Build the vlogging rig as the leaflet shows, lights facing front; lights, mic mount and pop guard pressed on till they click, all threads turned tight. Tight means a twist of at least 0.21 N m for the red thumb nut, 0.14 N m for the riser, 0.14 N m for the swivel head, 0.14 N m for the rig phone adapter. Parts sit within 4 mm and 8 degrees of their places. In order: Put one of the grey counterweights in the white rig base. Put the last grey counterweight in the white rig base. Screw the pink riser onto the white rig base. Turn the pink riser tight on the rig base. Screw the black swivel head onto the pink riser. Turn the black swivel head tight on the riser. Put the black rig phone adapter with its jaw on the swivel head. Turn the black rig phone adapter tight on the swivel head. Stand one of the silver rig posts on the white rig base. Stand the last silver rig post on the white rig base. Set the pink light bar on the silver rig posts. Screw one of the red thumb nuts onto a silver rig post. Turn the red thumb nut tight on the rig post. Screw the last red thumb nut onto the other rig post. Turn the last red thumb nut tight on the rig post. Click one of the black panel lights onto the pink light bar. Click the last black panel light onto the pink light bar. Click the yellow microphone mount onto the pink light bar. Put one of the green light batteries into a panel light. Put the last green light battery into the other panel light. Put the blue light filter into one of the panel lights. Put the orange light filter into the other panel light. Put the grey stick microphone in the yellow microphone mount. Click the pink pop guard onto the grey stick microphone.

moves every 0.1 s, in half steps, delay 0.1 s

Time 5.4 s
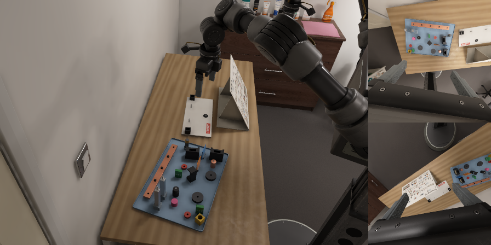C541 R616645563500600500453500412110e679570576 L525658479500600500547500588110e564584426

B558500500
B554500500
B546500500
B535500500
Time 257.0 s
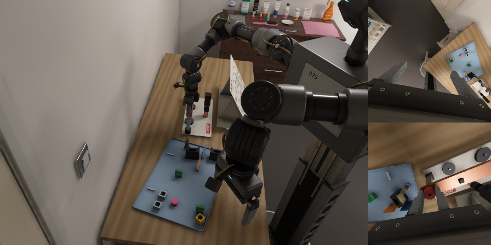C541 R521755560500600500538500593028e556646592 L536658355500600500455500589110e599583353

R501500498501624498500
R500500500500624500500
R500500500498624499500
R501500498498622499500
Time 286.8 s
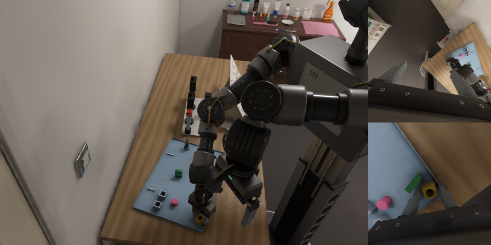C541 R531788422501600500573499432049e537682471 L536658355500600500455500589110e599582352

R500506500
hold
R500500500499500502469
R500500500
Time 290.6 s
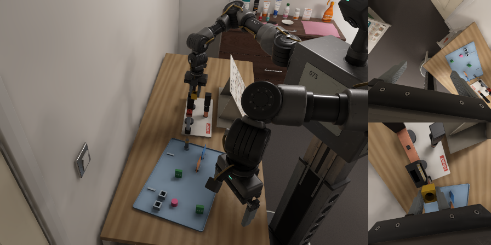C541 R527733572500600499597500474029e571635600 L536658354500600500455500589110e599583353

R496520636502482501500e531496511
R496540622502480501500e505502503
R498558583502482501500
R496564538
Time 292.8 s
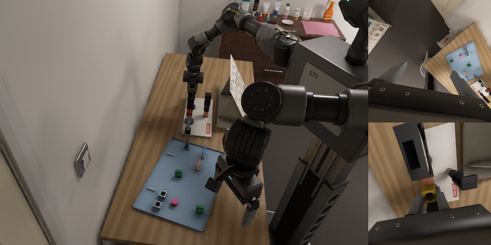C541 R526752600500600500599500489029e570637599 L536658354500600500455500589110e599582353

R500512500
R500512500500502500500
R500516500
R500520500
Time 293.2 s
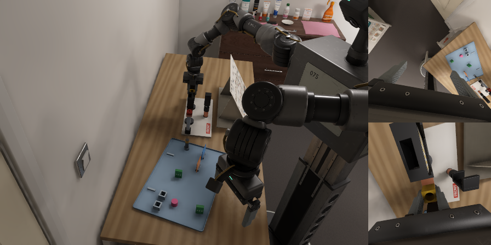C541 R526753600499600500599501489029e568638599 L536658354500600500455500589110e599582352

R500522500
R500526500
R496504502
R497504501
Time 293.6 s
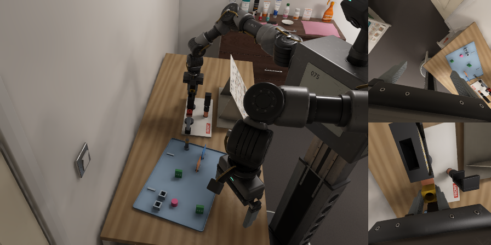C541 R526753600499600500599501489029e568638599 L537658354500600500455500589110e599582352

hold
hold
hold
hold
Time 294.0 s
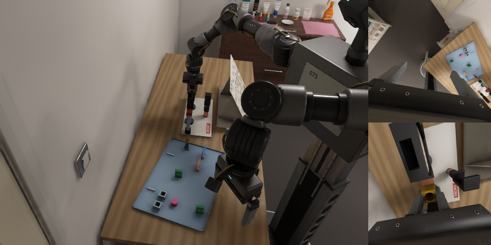C541 R526753600500600500599500489029e568638599 L536658354500600500455500589110e599583353

R500500500
R500496500
hold
hold
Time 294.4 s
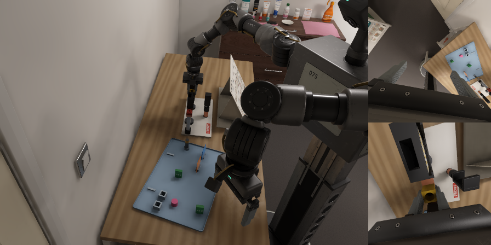C541 R526753600500600499599500489029e569638599 L536658355500600500455500589110e599583353

hold
R500496500500500500513
hold
hold
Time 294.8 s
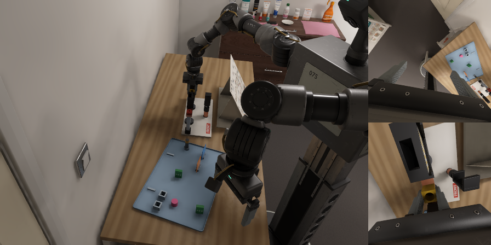C541 R526753600500600499599500489031e568638599 L536658355500600500455500589110e599582353

hold
R503486499
R503464499
R498440484
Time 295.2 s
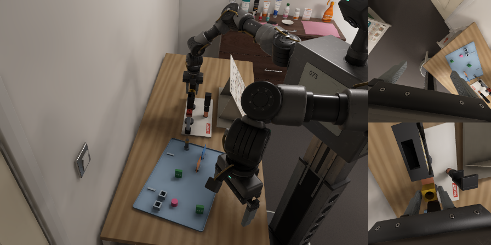C541 R526751600500600500599500489042e569637599 L536658354500600500455500589110e599582353

R493424457
R488430423
R485456395501502498500
R481484373501502498503
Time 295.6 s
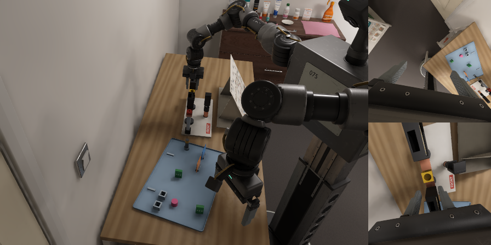C541 R525738591500600500599500488042e575635602 L536658355500600500455500589110e599582353

R476502365
R478512366500500500504
R480518370
R482522371
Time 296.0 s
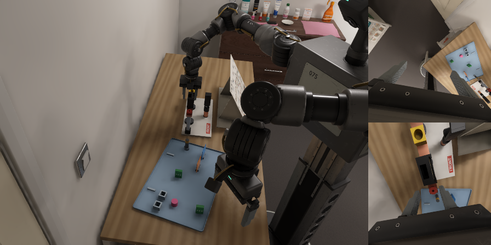C541 R520738565500600501599500488048e564637597 L536658354500600500455500589110e599582353

R482526371
R483530369498502499504e406520428
R481532373
R478534373
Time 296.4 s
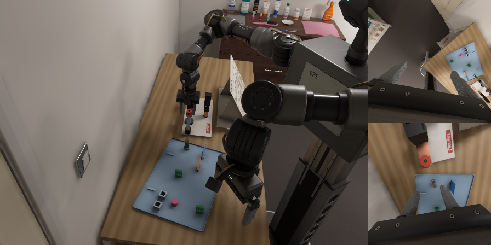C541 R517744540500600500599500487052e547641585 L536658355500600500455500589110e599582353

R483540374
R483544376
R482546378
R482550378e442544388
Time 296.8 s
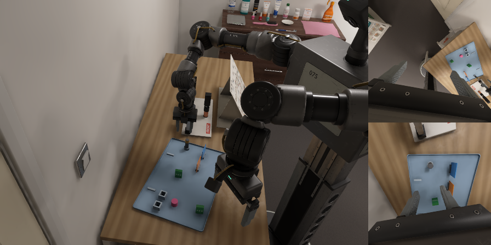C541 R513752516500600500599500487052e531648567 L536658354500600500455500589110e599582352

R484556379e450544383
R484562386500502500500e462548384
R485570395e475556388
R487570415e488552406
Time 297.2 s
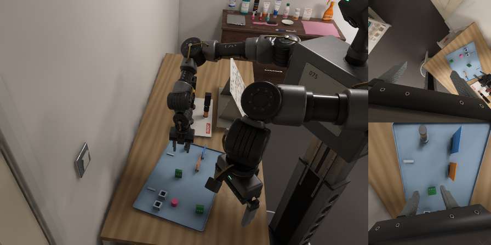C541 R510763493501600500599499486052e520657544 L536658354500600500455500589110e599583353

R493566445
R496556473
R498542489
R499528494
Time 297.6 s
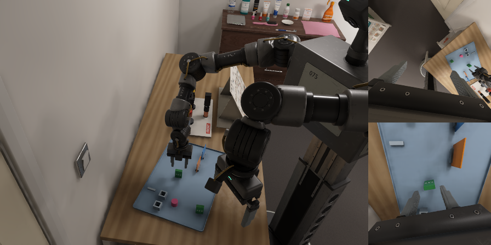C541 R508776482501600500599499486052e519666529 L536658354500600500455500589110e599582352

R499516497
R501508498
hold
hold
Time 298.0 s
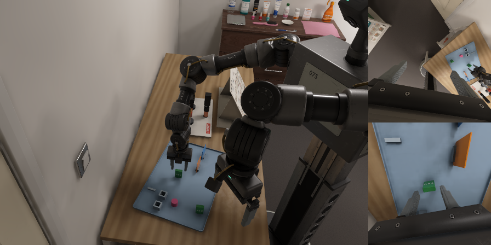C541 R508779482501600500599499486052e520669527 L536658354500600500455500589110e599582352

hold
R499512502500504500500
R499524502499508502500
R502528501
R502522501
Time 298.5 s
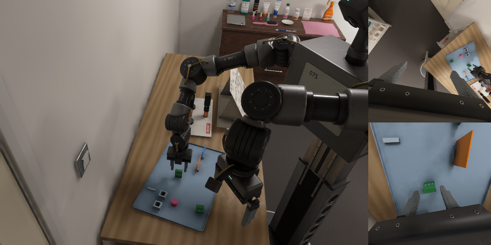C541 R508781482500600500599500483052e521671526 L536658355500600500455500589110e599582352

R500512500
hold
hold
R500500500500500500470
